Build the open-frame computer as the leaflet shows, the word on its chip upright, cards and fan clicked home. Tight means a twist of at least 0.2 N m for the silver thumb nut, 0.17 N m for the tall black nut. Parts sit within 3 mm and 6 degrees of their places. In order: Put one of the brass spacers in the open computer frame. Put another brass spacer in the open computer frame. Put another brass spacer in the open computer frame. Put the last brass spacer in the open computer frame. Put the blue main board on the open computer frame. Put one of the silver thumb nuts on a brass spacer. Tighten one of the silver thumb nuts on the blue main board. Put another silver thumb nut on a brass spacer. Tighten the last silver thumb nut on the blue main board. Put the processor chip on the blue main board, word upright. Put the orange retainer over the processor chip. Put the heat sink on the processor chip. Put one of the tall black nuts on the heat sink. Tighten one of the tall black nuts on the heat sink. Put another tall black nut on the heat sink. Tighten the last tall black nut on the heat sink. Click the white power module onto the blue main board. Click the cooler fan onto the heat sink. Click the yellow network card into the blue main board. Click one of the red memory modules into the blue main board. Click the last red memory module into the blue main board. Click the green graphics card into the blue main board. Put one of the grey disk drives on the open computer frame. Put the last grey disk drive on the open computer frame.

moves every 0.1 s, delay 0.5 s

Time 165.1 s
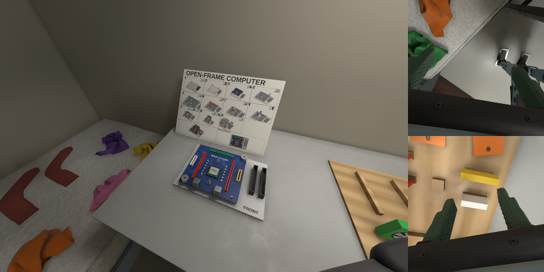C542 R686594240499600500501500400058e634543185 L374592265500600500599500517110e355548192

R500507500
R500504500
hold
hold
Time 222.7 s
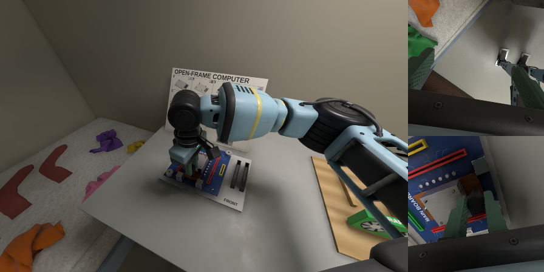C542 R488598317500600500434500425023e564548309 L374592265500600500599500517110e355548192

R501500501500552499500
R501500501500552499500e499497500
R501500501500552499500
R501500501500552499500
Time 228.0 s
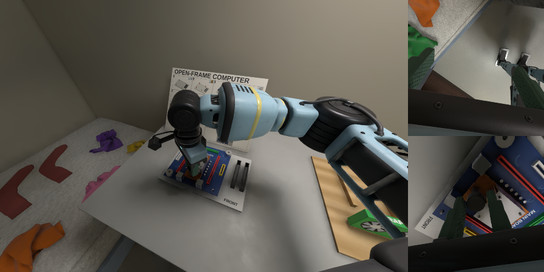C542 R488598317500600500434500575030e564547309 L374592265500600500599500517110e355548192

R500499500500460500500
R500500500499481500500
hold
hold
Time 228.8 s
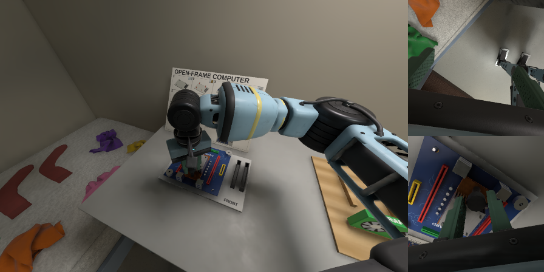C542 R488598317500600500408500461030e564548309 L374592265500600500599500517110e355548192

R500500500500512500495
R500500500500532500500e500497500
R500500500500546500500
R501500500500550500500
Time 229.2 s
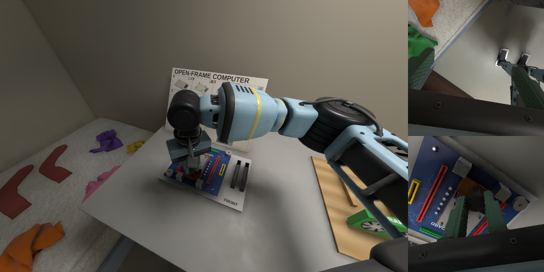C542 R488598317500600500408500461024e564548309 L374592265500600500599500517110e355548192

R501500500500550500500e501499500
R501500500500550500500
R500500500500551500500
R500500500500551500500e500499500
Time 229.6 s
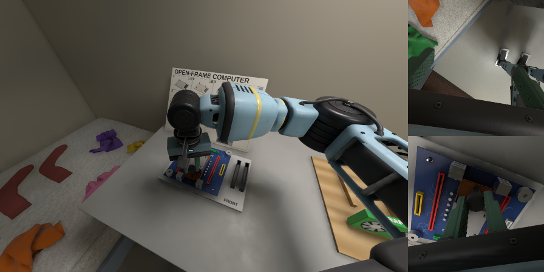C542 R488598317500600500400500501023e564547309 L374592265500600500599500517110e355548192

R500500500500551500500
R501500500500551499500
R501500500500551499500e500498500
R501500500500551500500
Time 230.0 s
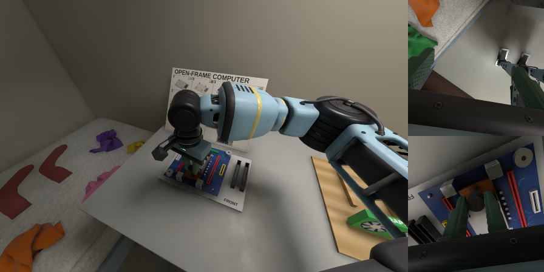C542 R488598317500600500428500570023e564548309 L374592265500600500599500517110e355548192

R500500500500550500500
R500500500500550499500e498499500
R500500500500551499500
R501500500500551500500e500497500
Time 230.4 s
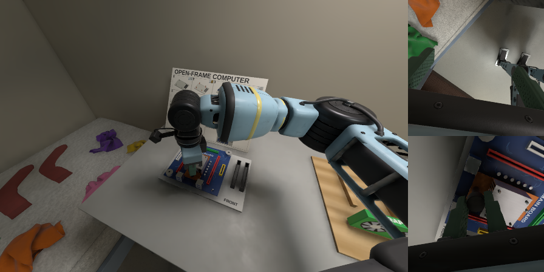C542 R488598317500600500497500600023e564547309 L374592265500600500599500517110e355548192

R501500500500551500500
R501500500500552499500
R500500501501541499500
R500500501501521500500
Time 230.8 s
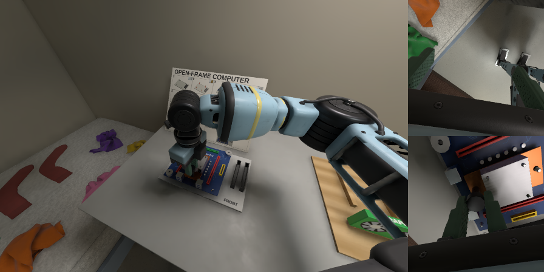C542 R488598317500600500567500574023e564547309 L374592265500600500599500517110e355548192

hold
hold
R500500501500522500500e500498500
R500500501500544500500
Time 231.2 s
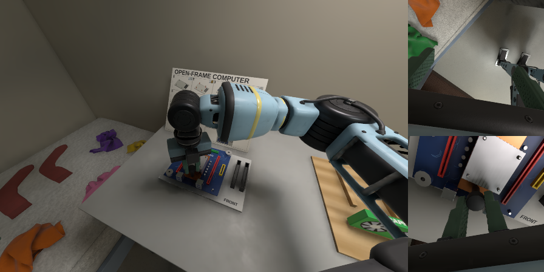C542 R488598317501600500599499514024e564547309 L374592265500600500599500517110e355548192

R501500500500552500500e501498500
R501500500500549500500
R500500500500531500500
R500500500500512500500
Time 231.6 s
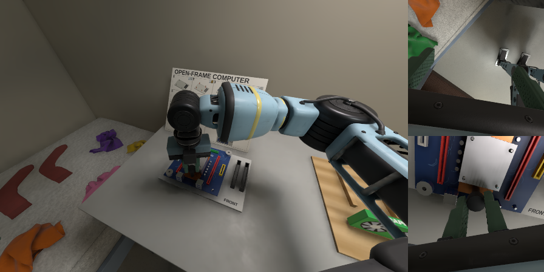C542 R488598317500600500600500497024e564546309 L374592265500600500599500517110e355548192

hold
hold
R500500500500501500510
R500500500500501500507
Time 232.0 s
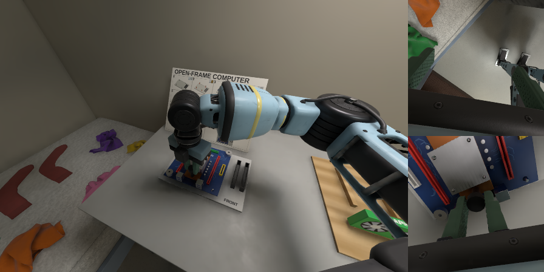C542 R489598317500600500579500438024e564546309 L374592265500600500599500517110e355548192

hold
hold
hold
hold
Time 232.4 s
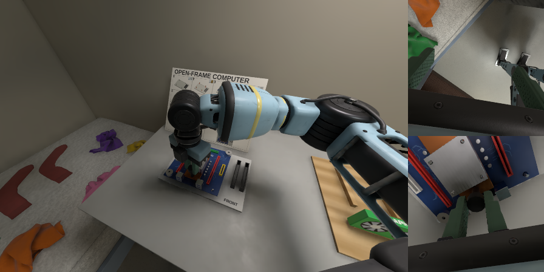C542 R488598317500600500577500437033e564546309 L374592265500600500599500517110e355548192

R500492500
R502482500500499500500
R511476504500493500500
R523476508500487500500e520487498
R538482511500483500500e533490496
R548490513500481500503e544496493
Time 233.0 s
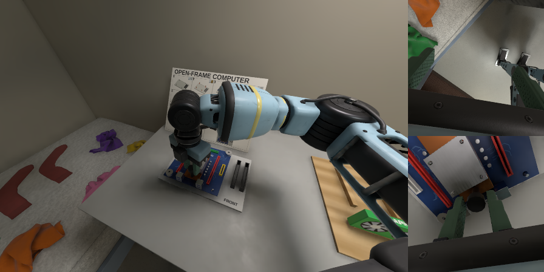C542 R488598317500600500577500436030e564546309 L374592265500600500599500517110e355548192

R552497514500481500500
R553500513500482500500
R553501510500482499500
R554501508499481499500
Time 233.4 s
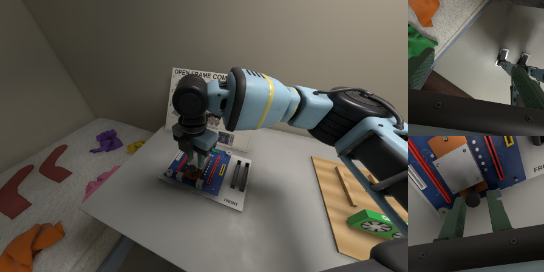C542 R495587319500600501585500447030e573541308 L374592265500600500599500517110e355548192

R554501506499481500500e543503479
R554501505500481500500e542502476
R554501502500481500500e539502474
R554501500500482499500e538501471
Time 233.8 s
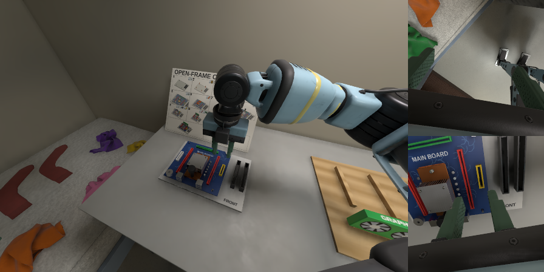C542 R518586324500600501596501473033e593543303 L374592265500600500599500517110e355548192

R554501498500482499500
R553501495500481500500
R554501492500481500500
R554500490500481500500
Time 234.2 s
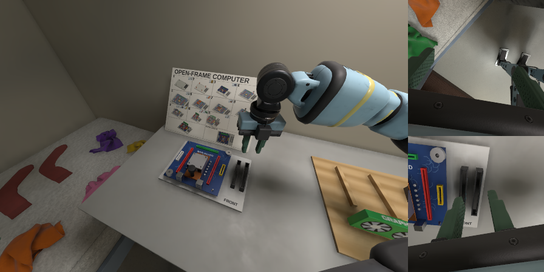C542 R542587326500600500600500501033e612544292 L374592265500600500599500517110e355548192

R552501488500481500500
R551501486500482500500
R551501483500482499500
R551501480500481499500
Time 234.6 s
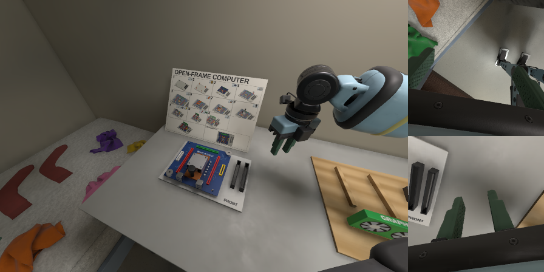C542 R565588324500600500596500529033e627546277 L374593265500600500599500517110e355548192

R550500478500481500500
R548501476500481500500
R547501473500481499500
R546501471500481499500e507503456
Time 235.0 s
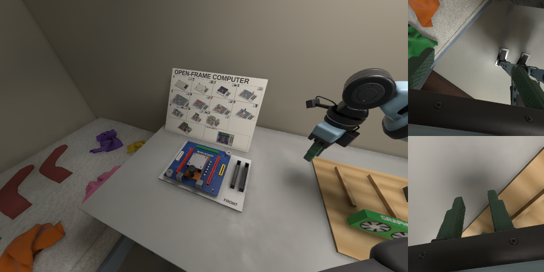C542 R588588319499600500584500554033e638547259 L374593265500600500599500517110e355548192

R545500470500481500500e504505457
R543501468500481500500e501505458
R542501466500481500500
R541501464499481499500
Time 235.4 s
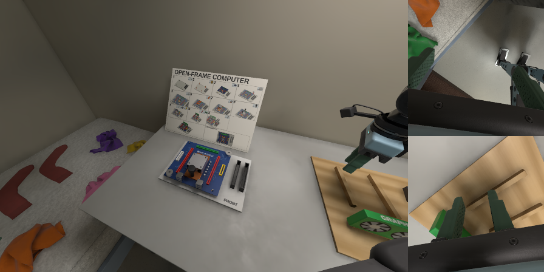C542 R610588308500600501565500576033e644547238 L374593265500600500599500517110e355548192

R540501463499482499500
R538503464500482500500e492495460
R534505466500481500500
R528508469500481500500
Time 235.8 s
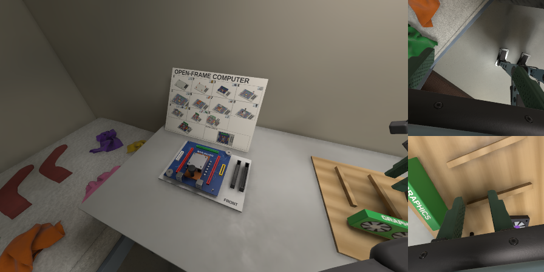C542 R629588294500600501542500591033e645549218 L374592265500600500599500517110e355548192

R521513476500481500500
R515515483500482499500
R508514492500488499500
R502512498500494500500
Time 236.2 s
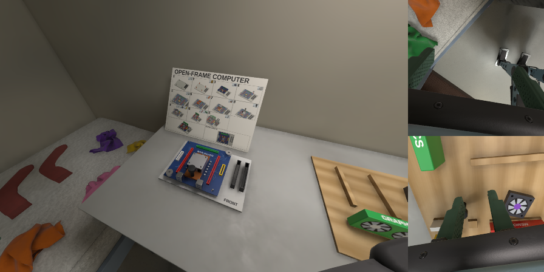C542 R646589278500600500515500599033e641547201 L374592265500600500599500517110e355548192

R500508500
R500504500
hold
hold
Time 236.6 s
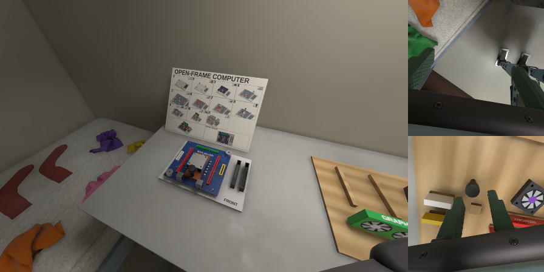C542 R654595269500600500488500599033e639547194 L374592265500600500599500517110e355548192

hold
R499505499500504500500
R498510499500508500500e499505497
R498513499500507500500
